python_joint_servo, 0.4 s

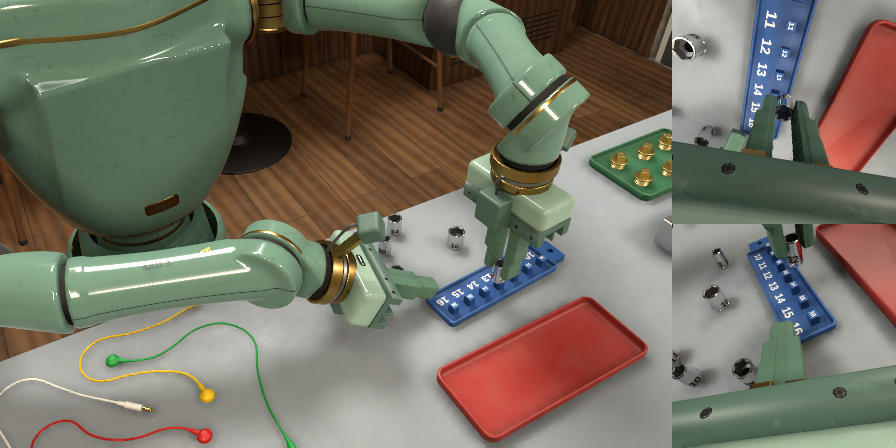R joints 95 12 -85 80 -103 30 -19, 631 156 24, 26 85 -46, 96 -29 0, 0. L joints 114 30 -85 65 131 -120 -16, 678 230 62, 1 0 -100, 100 -3 1, 16. Torso joints 136. Camera 1001 -234 575, -62 44 -65, 58 82 0
right.servo_j([1.653, 0.206, -1.492, 1.400, -1.794, 0.532, -0.330])
right.gripper.move(0.000)
left.servo_j([1.985, 0.516, -1.490, 1.127, 2.282, -2.088, -0.277])
left.gripper.move(0.016)
torso.move(0.136)

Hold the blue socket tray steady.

right.servo_j([1.653, 0.203, -1.497, 1.392, -1.792, 0.540, -0.334])
left.servo_j([1.963, 0.601, -1.474, 1.169, 2.270, -2.097, -0.340])
left.gripper.move(0.000)
